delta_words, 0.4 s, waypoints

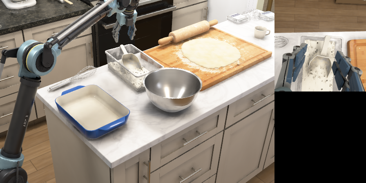R -63 806 1743, -15 94 31, 91 1 41, 68. Camera 1005, 0 55 84, 100 -1 0

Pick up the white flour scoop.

R right 2 down 33 away 19 tipaway 0
